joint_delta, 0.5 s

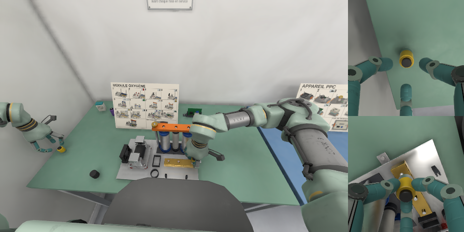R joints 83 26 -98 130 -135 103 130, 343 -75 967, 0 0 -100, -53 85 0, 19, tips 0 -18 145, 15 9 145, -15 10 145. L joints 94 77 -118 65 -102 81 -106, 396 665 938, 0 0 -100, 38 -93 0, 43, tips 0 30 147, 26 -15 147, -26 -15 147. Torso joints 454. Base. Camera 107 7 1491, 70 4 -72, 5 -100 0

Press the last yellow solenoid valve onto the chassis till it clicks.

R489382481393505471405509t500531480i462478464m537475465 L502501500504497501503499i499500500m499499500 B500500500
